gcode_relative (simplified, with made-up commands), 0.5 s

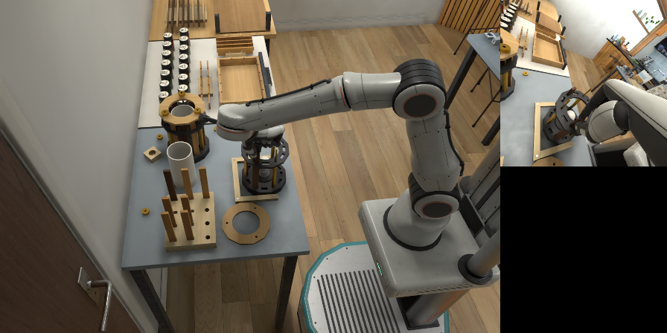R 502 -264 1036, -2 -2 -100, -63 -78 3, 0, tips 23 55 176, 23 80 178, 9 64 89, -15 61 79, -31 59 72. Base. Camera 618 544 1950, -8 -63 -77, -99 12 0

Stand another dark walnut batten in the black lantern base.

G91 G1 X0.3 Y-0.2 Z2.8
M100 (index) 0.4 -1.1 -0.5
